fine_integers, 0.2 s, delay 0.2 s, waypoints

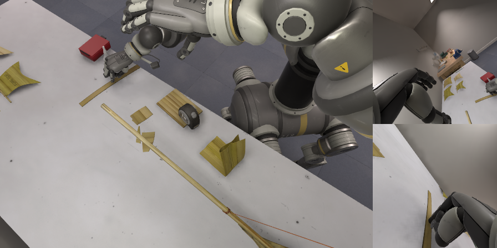R 746 -35 762, 44 -2 -90, 79 48 38, 0, tips 18 37 67, 14 40 105, 5 37 63, -8 34 56, -19 33 51. L 571 272 1206, 37 -26 -89, -74 50 -45, 66, tips 12 0 104, 18 -79 105, 4 -78 106, -11 -79 102, -23 -80 90. Camera 578 566 1466, -8 -48 -87, -99 14 1
74584,-3489,76188,13954,23393,3014,0,1760,3707,6735,1446,4002,10456,491,3653,6259,-823,3397,5551,-1882,3282,5050,57141,27243,120623,-13460,25259,-6087,6597,1215,16,10431,1769,-7874,10544,364,-7809,10553,-1071,-7855,10197,-2307,-8006,8978

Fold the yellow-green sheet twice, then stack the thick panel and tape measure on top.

75710,-3107,75831,13954,23409,2999,0,1829,3734,6800,1385,4065,10464,489,3633,6298,-821,3406,5533,-1861,3292,5072,57151,27263,120569,-13465,25260,-6086,6607,1220,19,10431,1765,-7892,10542,367,-7827,10553,-1068,-7873,10196,-2292,-8000,8955
